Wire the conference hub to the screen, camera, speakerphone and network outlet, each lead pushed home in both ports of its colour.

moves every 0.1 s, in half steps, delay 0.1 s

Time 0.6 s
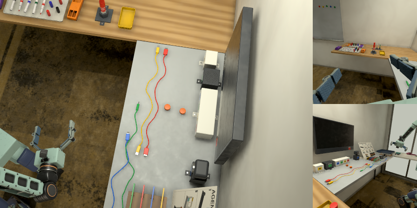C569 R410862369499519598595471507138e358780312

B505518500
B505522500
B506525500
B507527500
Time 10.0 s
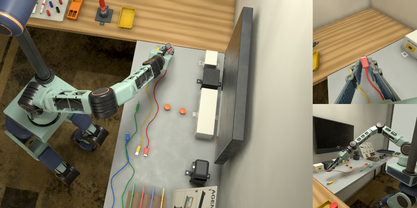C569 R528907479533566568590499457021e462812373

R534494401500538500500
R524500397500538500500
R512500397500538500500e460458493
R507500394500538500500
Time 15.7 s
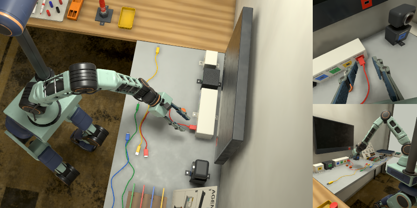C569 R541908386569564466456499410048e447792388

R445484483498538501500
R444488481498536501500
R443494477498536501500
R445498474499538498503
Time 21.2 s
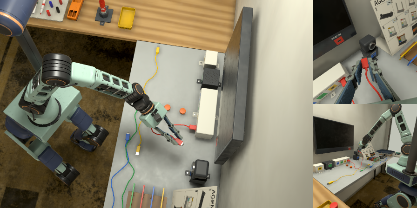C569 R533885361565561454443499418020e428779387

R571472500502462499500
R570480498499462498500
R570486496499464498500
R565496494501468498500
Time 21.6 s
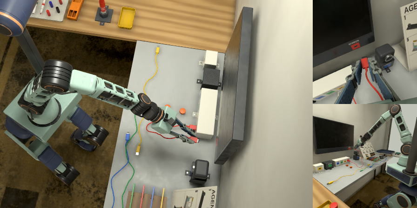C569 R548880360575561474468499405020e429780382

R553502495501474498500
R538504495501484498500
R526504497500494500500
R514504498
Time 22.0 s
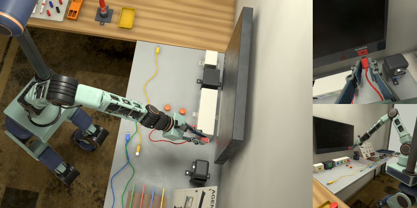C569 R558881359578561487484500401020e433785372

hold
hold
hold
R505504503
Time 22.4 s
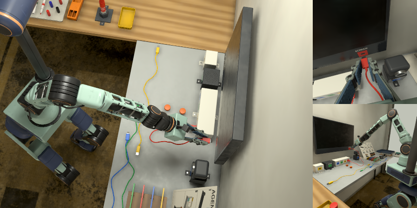C569 R559881359578561487484500401020e435786372

R511506501500502500500
R518508499
R522506498498502499500
R518504499
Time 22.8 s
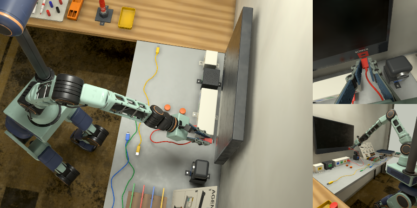C569 R562882359578561486483500401020e437787373

R515500500
R512498499500502500500
R510498497
R512498497499500498500
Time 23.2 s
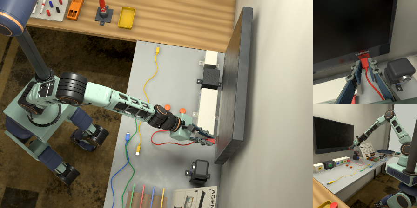C569 R565883359578561485482499402020e440789375

R513496496
R520494496499500496500
R524494495498502494500
R526492495
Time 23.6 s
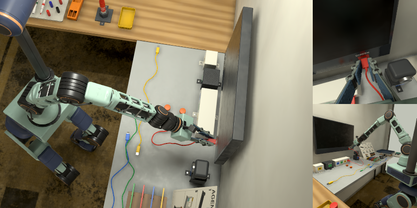C569 R566883358578561485482499402020e441789376

R523492493498500494500
R523490493
hold
hold
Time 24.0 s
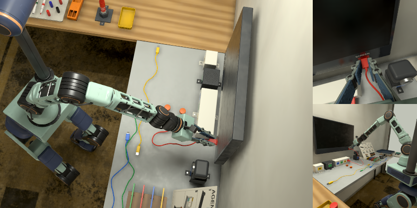C569 R567882358578561486482499402020e442790376

R512496497499500496500
R502498499499500498500
R498500501
R500500500500500500525
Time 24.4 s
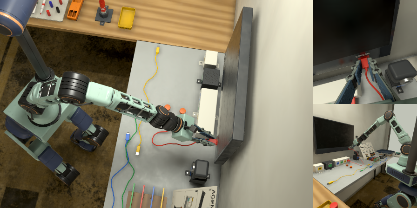C569 R567882358578561486482499402020e441789376

R500498500
hold
hold
hold
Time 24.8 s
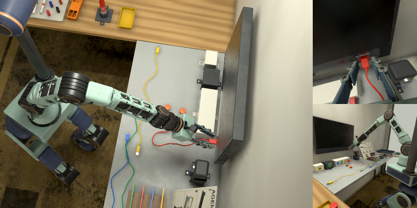C569 R567882358578561486482499402045e441789376

hold
R498500501
R487498504500502500500
R473494506500508500500
R456488506501518496500
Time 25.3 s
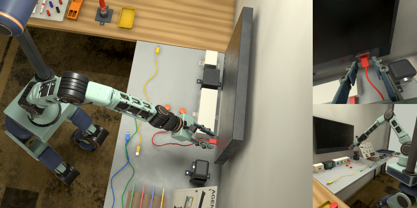C569 R566882359578561485482499402045e440789376

R446484507500528494503
R438484508498532492503
R437484512495534489500
R432486509495536489500
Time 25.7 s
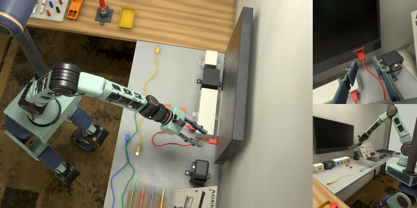C569 R555879360577558471465500406048e434783383

R434486509493536492500
R431490512494536493500
R429498512496536495500
R429506512498538499500
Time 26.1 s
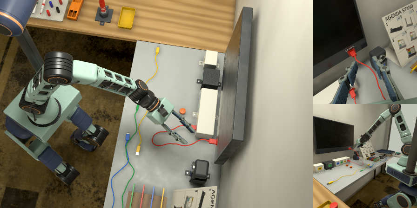C569 R540876363570550449442500419048e429779390

R429514512499538502503
R431526514501538504500
R435534515506538505500
R442542515507536504500
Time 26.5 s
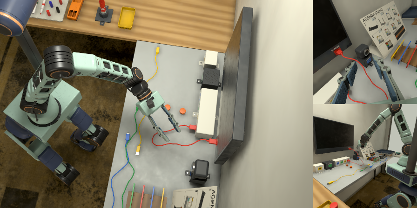C569 R524878365554549432422500438051e430780395

R446544514508536506500
R448546513508536506500
R448548515510536505500
R448550513512536505500
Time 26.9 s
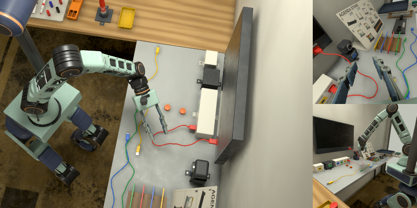C569 R512887368533555423408500461051e436783398

R451550512511536503503
R455552509509536502500
R457556504509534502500
R462560499509534502500
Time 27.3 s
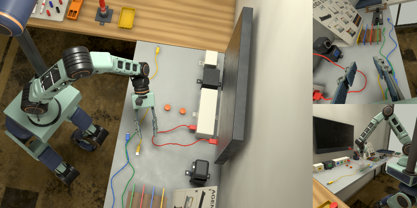C569 R501898371510561421401501487054e444789399

R469562494506534500500
R479556492504530501500
R486548489504526501500
R493534490504516499500
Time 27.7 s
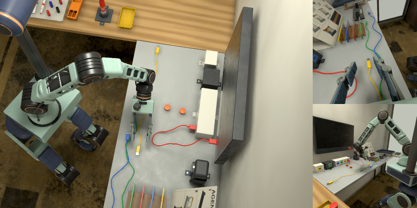C569 R494911370491565424401500512054e453797398

R497524490502506499500
hold
R499504498
hold
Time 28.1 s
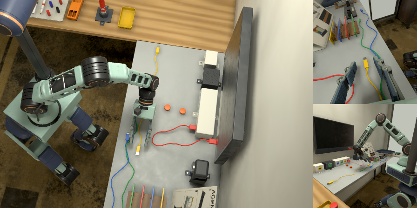C569 R493917368485566426402500520054e457801397

hold
R501514496500500500486
R499528490500500500476
R500538485
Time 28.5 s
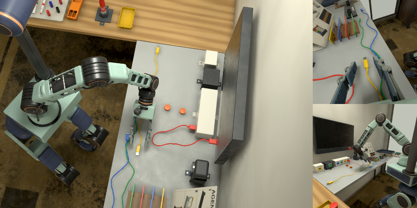C569 R493918367485566426402500520051e457801397

R498540486500500500489
R497532490
R500518494
R499508498
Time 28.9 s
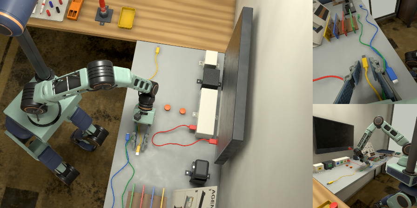C569 R493926365485566426402500520029e461806396

hold
hold
R500504500500500500490
R500504500500500500490
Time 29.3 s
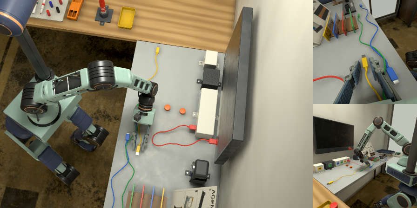C569 R493926365485566426402500520029e461806396

R502504499500500500473
hold
hold
hold
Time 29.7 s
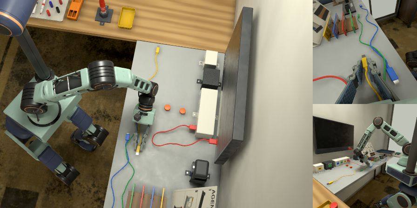C569 R493927365485565426402500520014e462807397

hold
hold
R502490501500498500500
R505476503500494500500
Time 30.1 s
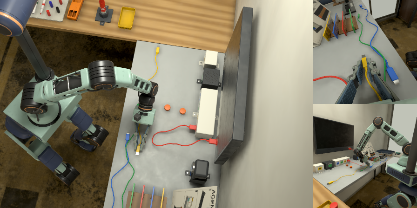C569 R493927365485565426402500520014e462807397

R506458507500482500500
R509450508500472500500
R514444513500466500500
R519446515500466500500
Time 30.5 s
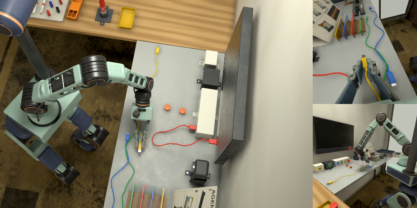C569 R495917366497565424400500504014e456799397

R525448522500464500500
R528454525498464501500
R534464532498464501500
R540472536500466500500
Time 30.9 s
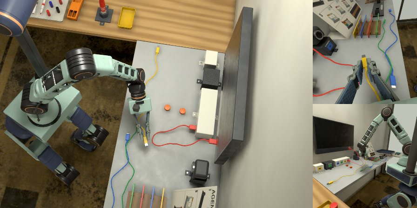C569 R500907371518565426403500477014e445790399

R542480538500466500500
R543488540500464500500
R546494543501462498500
R546498543501462498500
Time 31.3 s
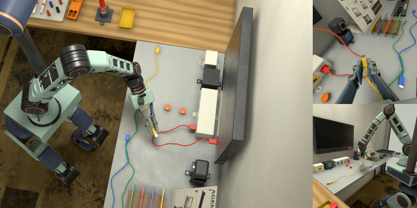C569 R510903380536565433412500452014e441786400

R543500542500464500500
R545500541500464500500
R548500542500464500500
R547504540500464500500
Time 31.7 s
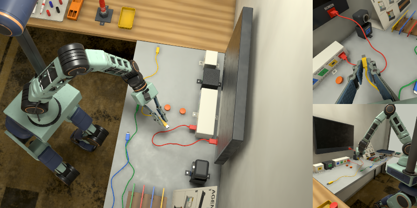C569 R520903389553565446429500430014e440786400

R546508537502464499500
R547512534502464499500
R548518530502464499500
R550524523499464498500
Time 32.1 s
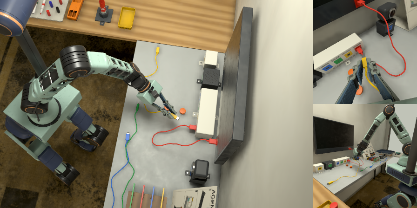C569 R530905397565566462450500413014e441787399

R549530517499464498500
R545536512502464499500
R539534505502468499500
R530530502502474499500
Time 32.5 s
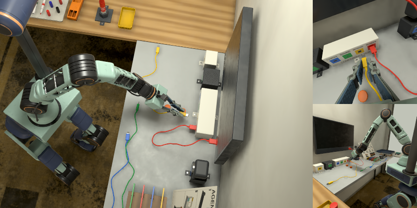C569 R540912400573566480474500403014e447791394

R523524500500484500500
R514516498500494500500
R506510498
hold
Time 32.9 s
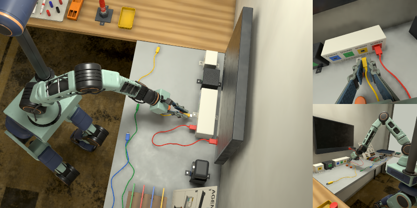C569 R544917401574566488484500401014e452796388

hold
hold
R508502500499500498500
R516504499
R524508497
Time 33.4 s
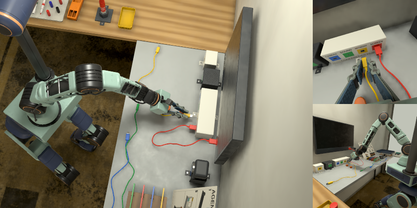C569 R545917400575565488484500401014e452797388

R526508497
R522504498
R514502498
R512500499
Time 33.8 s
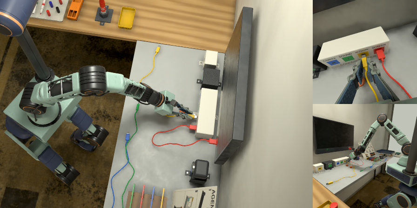C569 R550919400575565488484500401014e455799388

R514498498
R517496495498500499500
R519496494499500496500
R523494493498500494500
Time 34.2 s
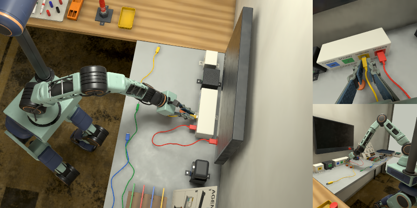C569 R552919399574566488484499401014e456800388

R529490492498500492500
R530488489
R534488488497502490500
R534486488
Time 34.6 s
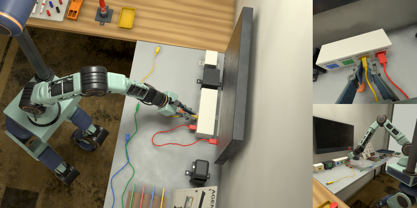C569 R553919399574566488485499401014e456801388

hold
hold
R517492495498500494500
R504498499499500498500
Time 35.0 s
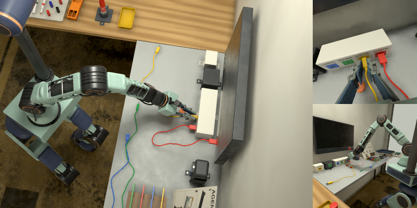C569 R553919399574566488485499401014e456801388

R500498500
R500498500500500500525
hold
hold
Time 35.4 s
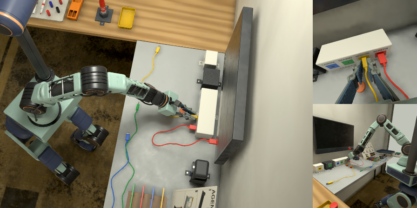C569 R553918399574566488485499401018e456800388

hold
hold
hold
R498498501
R492488502500498500500
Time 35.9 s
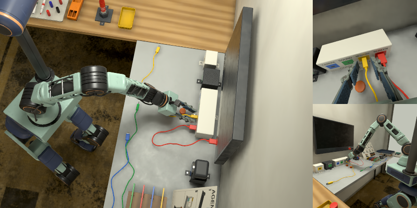C569 R553918399574566488485499401039e456800388

R483474505499492498500
R465456514501482498500
R451444527502472499503
R444444545500466500500
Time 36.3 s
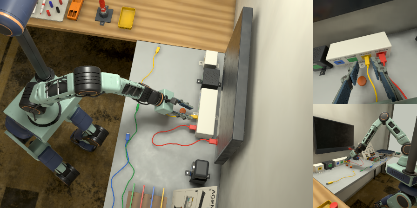C569 R548911402576565495494500400039e451795385

R448456563499464498504
R453472580499464498500
R457486589502464499500
R461496595502462499500
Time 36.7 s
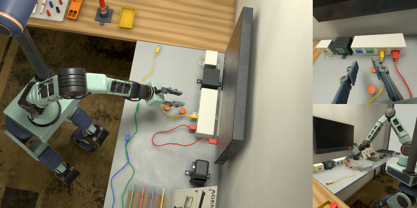C569 R536903416575564515520499402044e440787380

R463500594502462499503
R463500596502462499500e511510486
R465498594501464498500
R463500594501464498500
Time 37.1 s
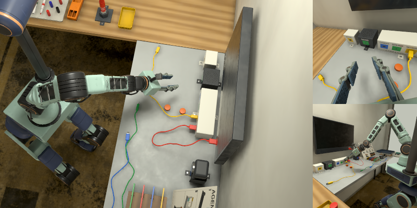C569 R528903437568564536547499412047e440788377

R463500594502464499504
R464500592502464499500
R462500592502462499500
R463502594502462499500
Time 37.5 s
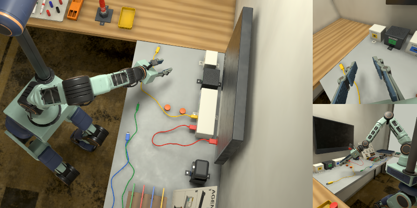C569 R520903457557563553569499427051e444792375

R465508594502464499503
R470522592502464499500
R478536581502464499500
R487548562502470499500
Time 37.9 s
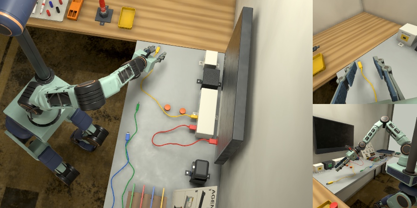C569 R513906477540562567586499449054e453801374

R496552543502476499500
R500542523502486499500
R501528510502494501500
R501512504
